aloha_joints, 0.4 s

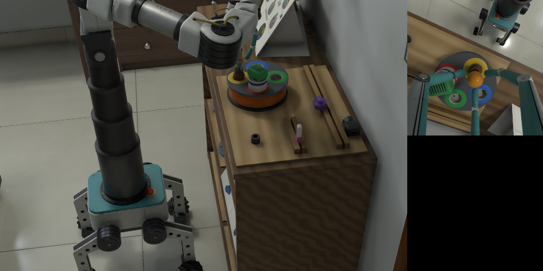R joints 74 43 -79 110 -101 94 165, 433 -109 145, 0 0 -100, 16 99 0, 44, tips 0 -29 199, 24 15 199, -24 14 200. Torso joints 447. Base. Camera 113 -1674 1174, 9 76 -64, 99 -16 -5
[1.292, 0.753, -1.371, 1.924, -1.769, 1.648, 2.875, 0.25, 0.000, -0.029, 0.199, 0.024, 0.015, 0.199, -0.024, 0.014, 0.200, 0.447, 0.000, 0.000, 0.000]

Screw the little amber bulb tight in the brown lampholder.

[1.318, 0.758, -1.402, 1.925, -1.754, 1.629, 2.362, 0.25, 0.000, -0.028, 0.199, 0.025, 0.015, 0.199, -0.025, 0.014, 0.200, 0.447, 0.000, 0.000, 0.000]
